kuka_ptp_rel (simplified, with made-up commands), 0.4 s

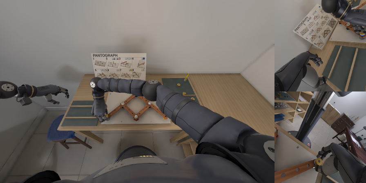R joints 68 -16 -90 50 106 -92 -108, 387 158 70, -1 1 -100, -99 12 1, 21, tips 16 28 125, 24 64 126, 6 64 126, -10 40 66, -21 39 59. L joints 97 81 -114 95 115 -42 -43, 502 413 151, 0 0 -100, -74 68 0, 41, tips 15 -19 124, 24 -75 125, 6 -75 125, -10 -40 65, -21 -39 59. Torso joints 737. Base. Head -9 53. Camera 124 -10 641, 60 -9 -80, -15 -99 0

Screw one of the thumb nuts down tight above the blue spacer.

R: PTP_REL {A1 -0.54, A2 7.56, A3 0.78, A4 10.62, A5 1.02, A6 11.34, A7 17.77}
R: GRIP(2.6)
R: SET_thumb({thumb_x 3.3, thumb_y 25.4, thumb_z -10.6})
R: SET_index({index_x -2.4, index_y -10.0, index_z -4.2})
R: SET_middle({middle_x 0.0, middle_y -9.6, middle_z -4.4})
R: SET_ring({ring_x 0.0, ring_y 0.0, ring_z -3.1})
R: SET_little({little_x 0.8, little_y -0.1, little_z -3.0})
L: PTP_REL {A1 0.05, A2 -0.06, A3 0.01, A4 0.02, A5 -0.09, A6 -0.04, A7 0.15}
L: GRIP(41.4)
